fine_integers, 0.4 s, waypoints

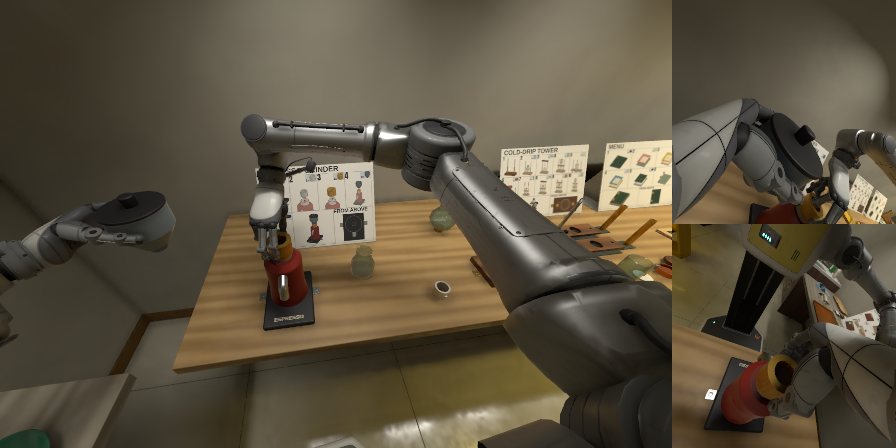R 563 35 220, 0 0 -100, -93 37 0, 68, tips 12 9 134, 26 93 135, 7 93 136, -11 44 69. L 563 282 338, 15 -98 -15, -99 -15 0, 98, tips 9 7 133, 25 -109 135, 7 -107 135, -11 -106 132. Base. Head -13 39. Camera 139 -15 610, 75 -17 -63, -22 -98 0
56316,3520,21961,17664,-25956,58,6784,1175,874,13368,2581,9261,13547,679,9294,13564,-1077,4435,6884,56335,28173,33780,14372,-12319,12409,9800,928,664,13338,2549,-10858,13498,681,-10656,13544,-1071,-10634,13188,0,0,0,-2199,6823

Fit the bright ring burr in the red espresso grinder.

56235,3363,21962,5745,-30857,58,7085,1186,741,13371,2597,9437,13544,648,9428,13564,-1076,4317,7157,56318,28043,33826,14381,-12332,12405,8337,827,-3633,13436,2341,-8682,13800,604,-8848,13446,-969,-10120,13286,2,4,1,-2197,6816
